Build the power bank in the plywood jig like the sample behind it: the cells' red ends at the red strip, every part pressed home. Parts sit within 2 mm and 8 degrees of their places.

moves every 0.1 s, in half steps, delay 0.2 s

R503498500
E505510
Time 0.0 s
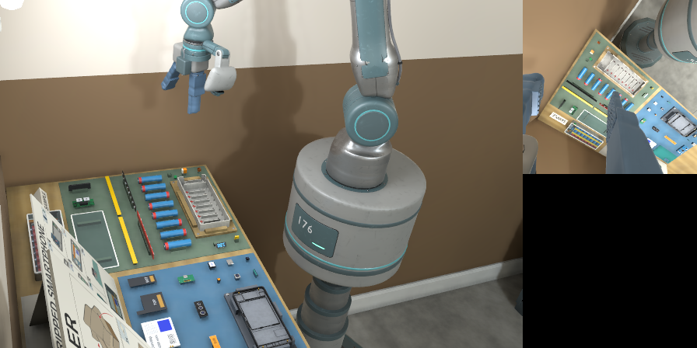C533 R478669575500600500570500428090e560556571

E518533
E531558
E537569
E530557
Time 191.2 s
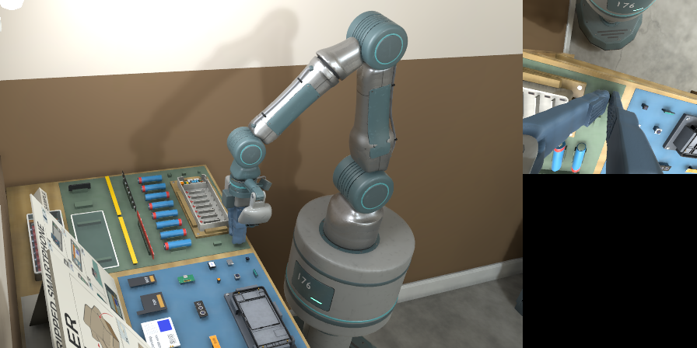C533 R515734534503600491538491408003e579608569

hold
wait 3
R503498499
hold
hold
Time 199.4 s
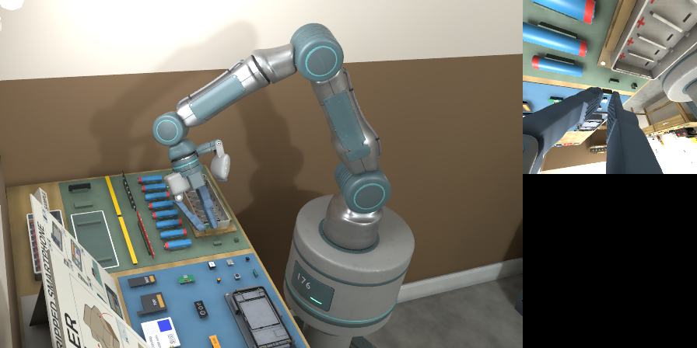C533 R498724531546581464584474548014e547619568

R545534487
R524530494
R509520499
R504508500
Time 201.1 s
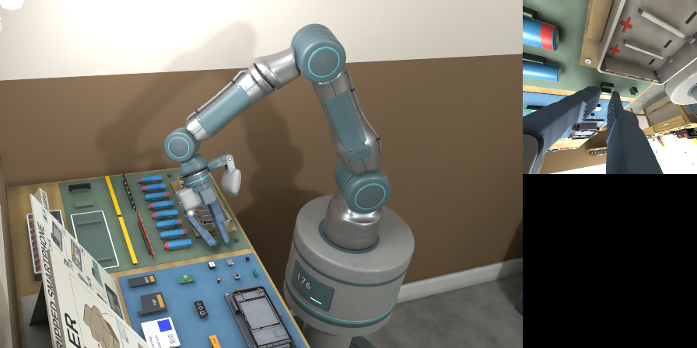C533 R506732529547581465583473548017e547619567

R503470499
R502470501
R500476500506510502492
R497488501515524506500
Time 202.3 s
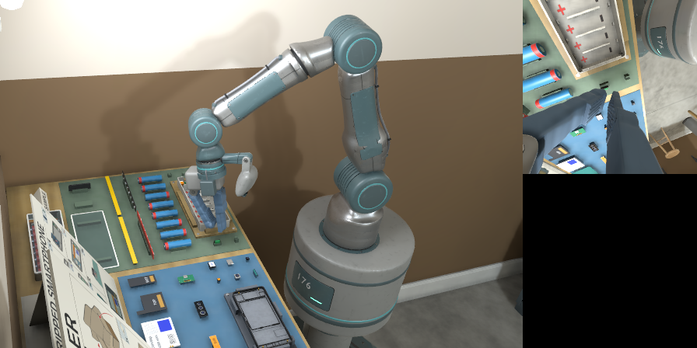C533 R502724531521597487591476468008e565612566

R496498509539560480500
R498498508538560477500
R501498507532554476500
R502498507523542478500
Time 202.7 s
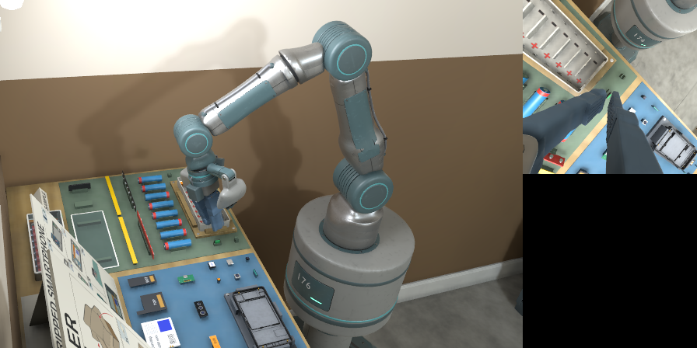C533 R501724533533594504563481425008e556615561

R502498504515530484500
R502498501510522488500
R503500499505514491500
R503508499
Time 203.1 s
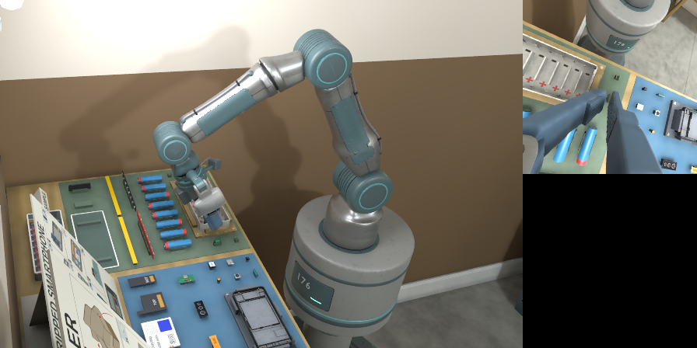C533 R501724534545589507542486410008e549619559

R504508502500500500500
hold
hold
R503498499
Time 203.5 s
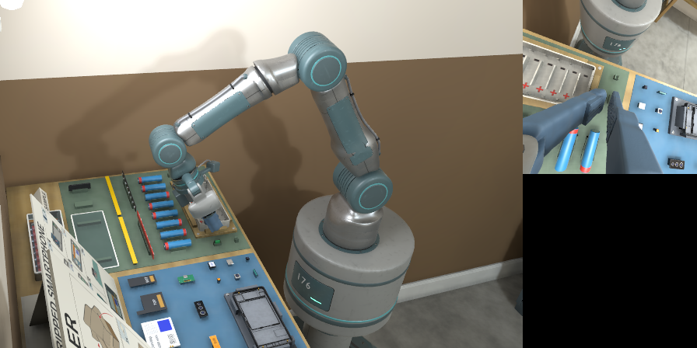C533 R501726534548587506538486408008e547620559

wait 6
R525514490500502500500
R546530480500504500500
R538536486
R516532494
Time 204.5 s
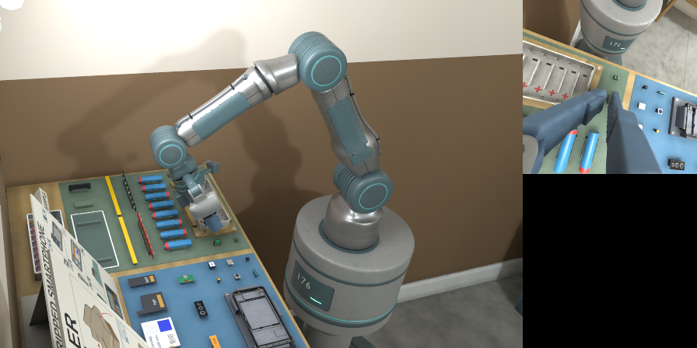C533 R502727533548587506537486408008e547620558

R503524499
R502514501
R501506503
R500500504
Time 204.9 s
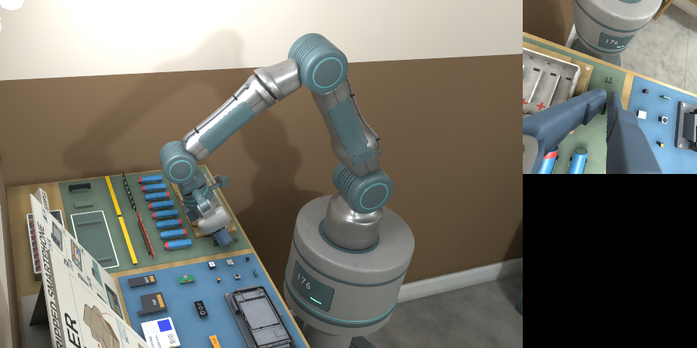C533 R507734531548587506536486408008e547621557

hold
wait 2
R501500503502500501503
R501500503502500501503
R501500503500500500503
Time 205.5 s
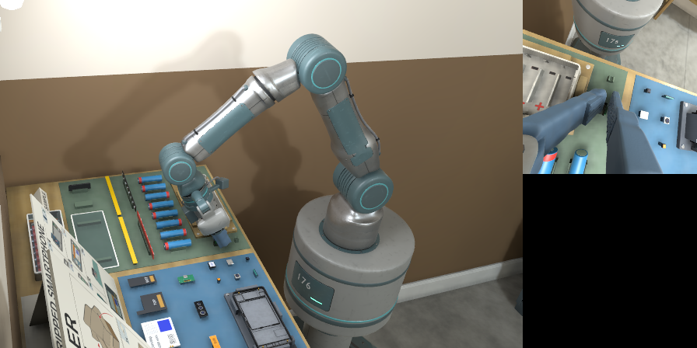C533 R507735531548587505536485408008e546621557

R501500503500500500503
R501500503502500501495
hold
hold
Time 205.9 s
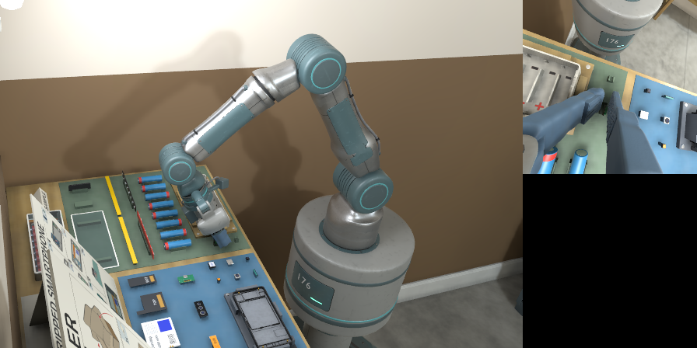C533 R507735531548587505536485408011e546621557

R501500503500500500500
hold
hold
R503498504502500501497
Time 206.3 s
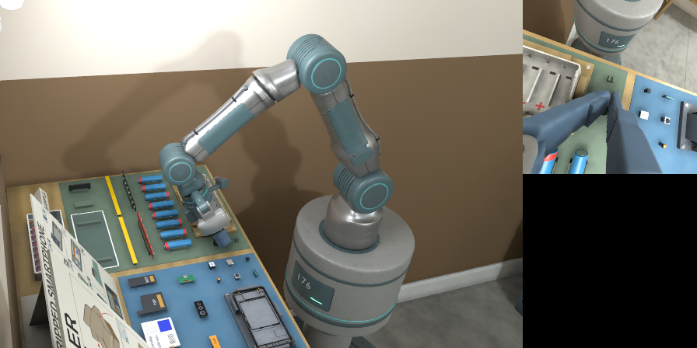C533 R507735531548587505536486408003e546621557

R504492502
R503474499
R503456499
R502450501
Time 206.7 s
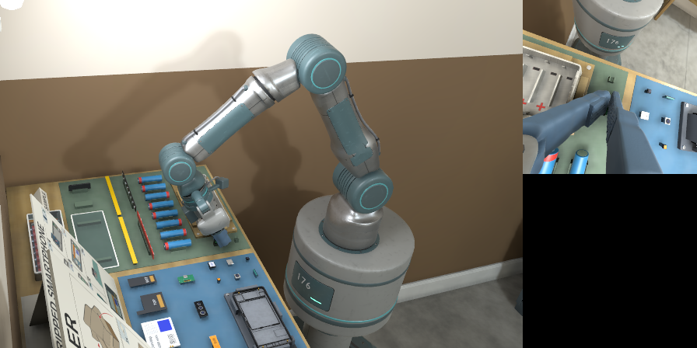C533 R507735532548587506536486408002e546621557

R502452505498498499500
R496466527497482496500
R488482556495462496500
R480490585493442492500
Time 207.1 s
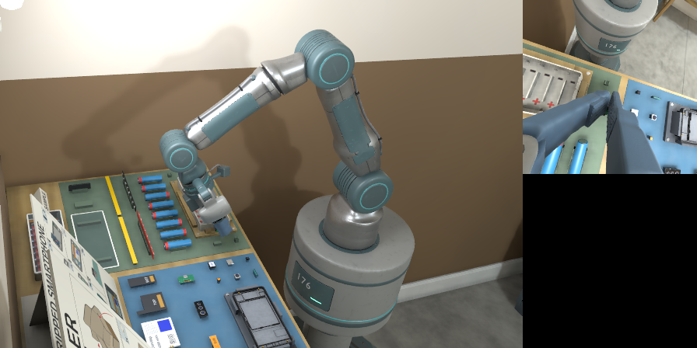C533 R507725532548587506537486408002e551618559

R478488603493430488500
R476490613496424486500
R475492614500422487500
R474498613502422487500
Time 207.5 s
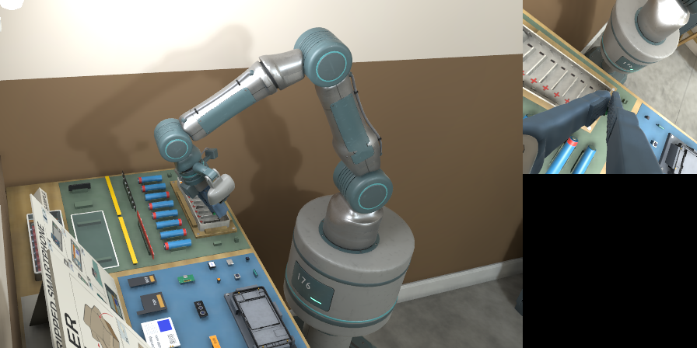C533 R503722548548585520568478430002e549618561

R474500613501422487500
R472502613505422487500
R471504610507424490500
R475506590507436493500
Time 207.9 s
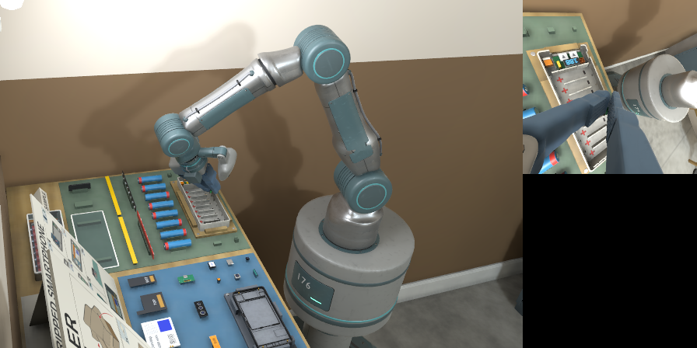C533 R497722573538581544592469477002e549618564

R481504569506450493500
R487502546506464496500
R491502531504476500500
R497502517503486502500
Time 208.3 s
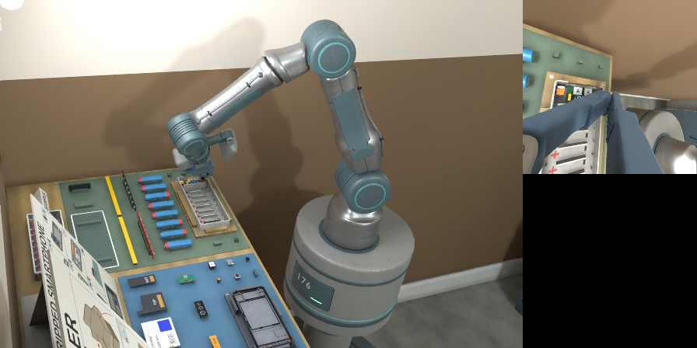C533 R490723594518577561590462522002e553616568

R501502506502496501500
hold
hold
hold
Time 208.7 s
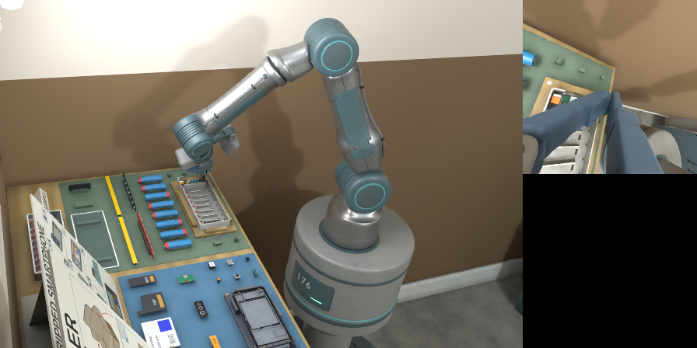C533 R489724597513576564588461529002e554615569

hold
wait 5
R504508500
R504518500
R504516500
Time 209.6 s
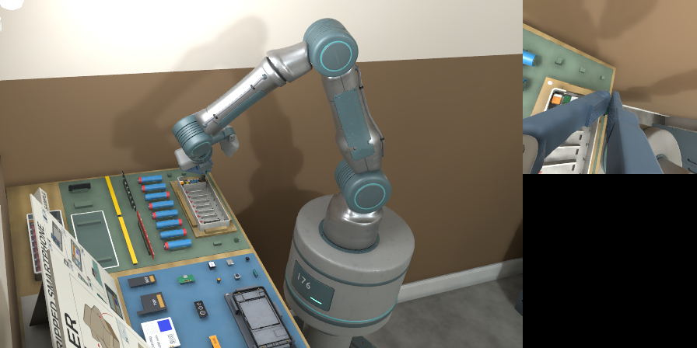C533 R489725597512576564588462529002e554615569

R503508499
R503504499
R503504499
hold
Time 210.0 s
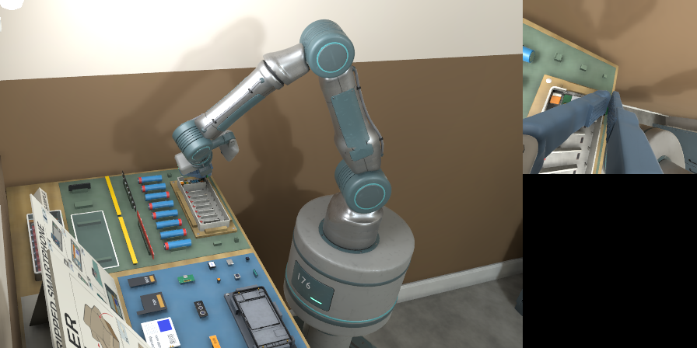C533 R490728597513576564588461529002e552616568

hold
R506496499
R507498500
hold
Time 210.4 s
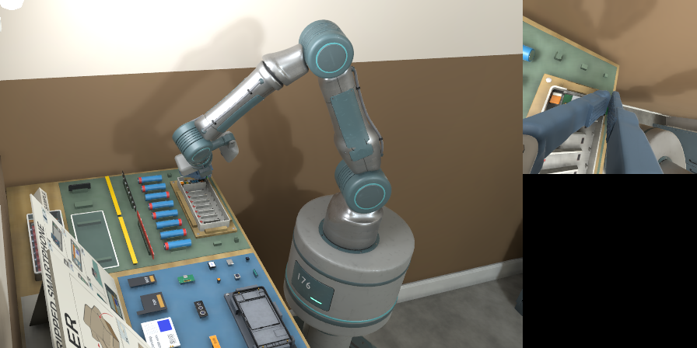C533 R490729596513576564588461529002e552616568

hold
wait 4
R500498500
hold
R500500500
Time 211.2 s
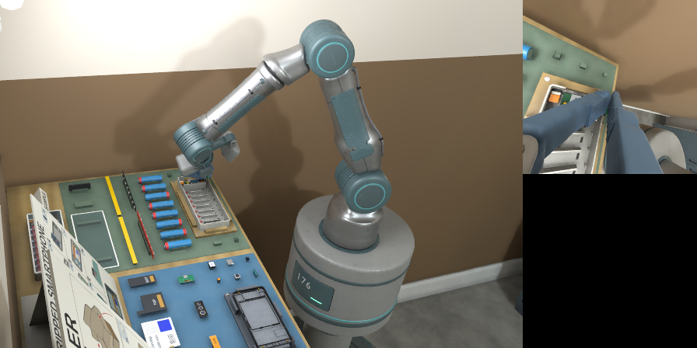C533 R490729596513576564588461529002e552616568

hold
R503498499
R506498499
hold
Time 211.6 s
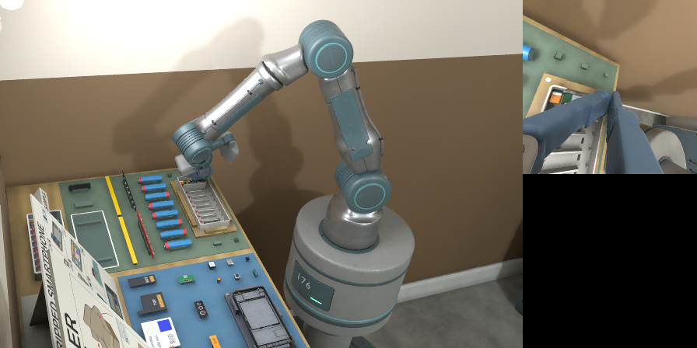C533 R490729596513576564588461529002e552617568

R504498500
hold
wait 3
R503498499497496501500
R501498498494492498500
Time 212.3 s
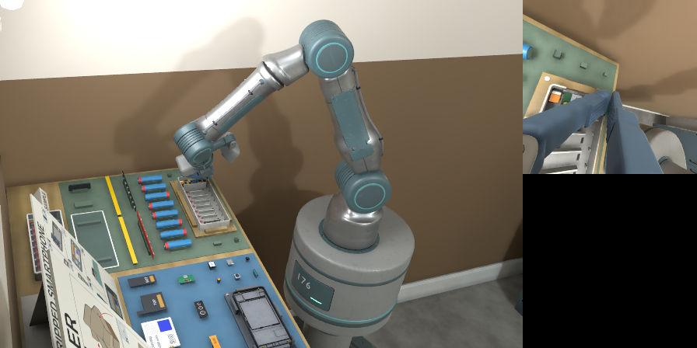C533 R490729596513576564588461529002e552616568

R503500499492494497500
R503500499492500497500
R503500499492504497500
R503500499495506497500
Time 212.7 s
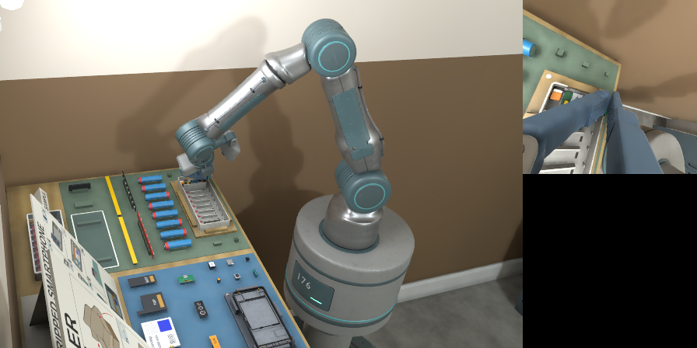C533 R490729596511579561586462533002e553616569

R504500501
R504502500497502501500
R503502499495500504500
R503502499496500507500
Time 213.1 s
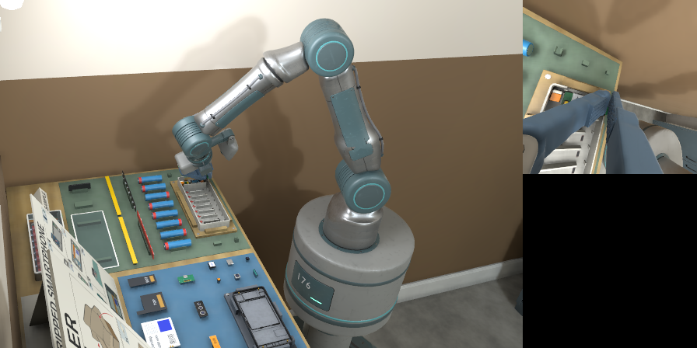C533 R490730596515580558586461532002e552616570

R503502499496500507500
R503502499496500507500
R503502499497500505500
hold
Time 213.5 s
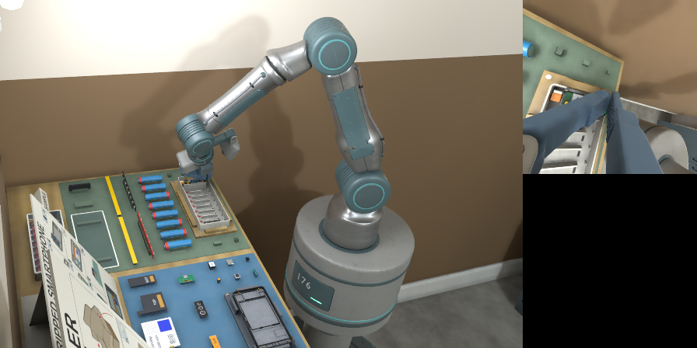C533 R490730596511583555588466533002e555615571

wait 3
R504502500500500500503
hold
R504500500
hold
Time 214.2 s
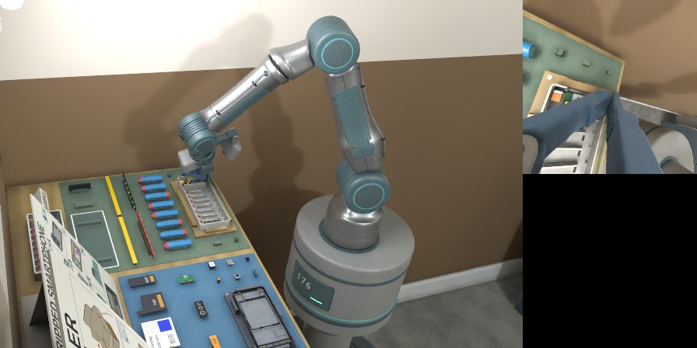C533 R490731596510584554589468534002e555615571

R502502501
R502502501
hold
hold
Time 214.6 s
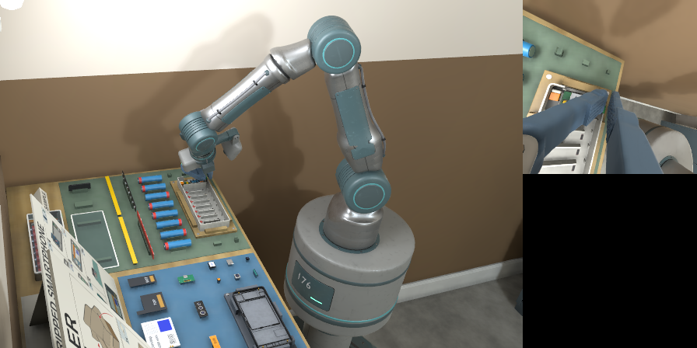C533 R490730596510584554589468534006e556615571

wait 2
R503496502
R502490501499500502500
R499486497496498511500
R499486495491498523500
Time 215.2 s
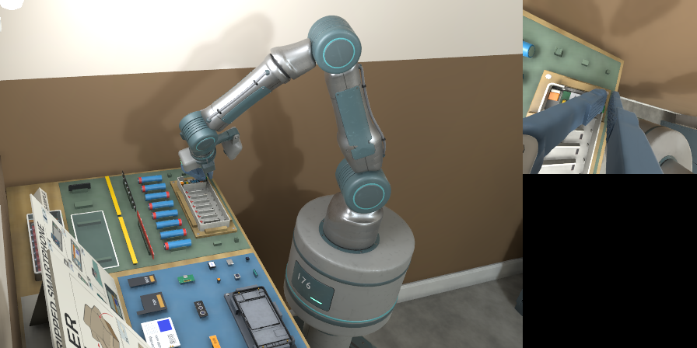C533 R491730596510584554589468534007e556614571

R501486494489498528500
R499486493488498527500
R496486489489498526500
R493484486491498524500
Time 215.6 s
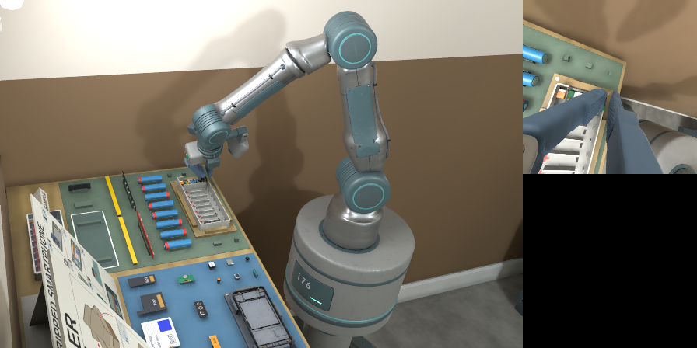C533 R490727595496588548592485537008e565611572

R487480481494498517500
R481478479
R486486486
hold
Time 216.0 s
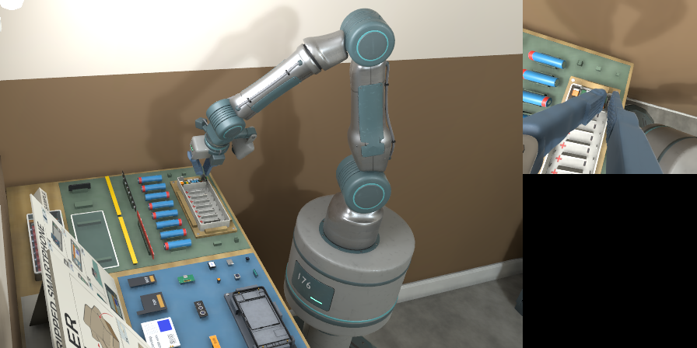C533 R487723591482588543592500538008e574609573

R504496502
hold
hold
hold
